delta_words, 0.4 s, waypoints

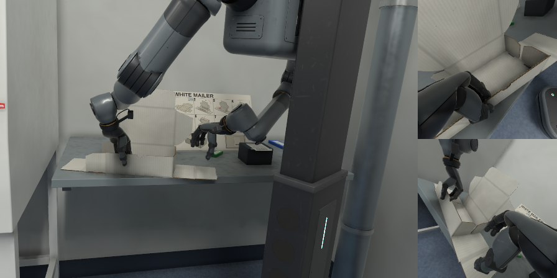R 0 309 1180, -23 94 25, -61 -34 71, 62, tips 17 7 124, 27 86 125, 6 87 125, -16 86 121. L -270 377 1171, 21 94 -26, -8 -25 -97, 0, tips 18 -40 121, 24 -55 123, 6 -55 122, -13 -53 121. Base. Camera 1224, 2 22 97, 100 -8 0

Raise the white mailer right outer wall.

R right 8 down 33 away 8 tipaway 1 ccw 4 tipleft 3 open 1t500499500i500501500m500500500r500501500 L down 12 near 3 tipnear 1t503476488i499512495m500503499r500502500 B500500500
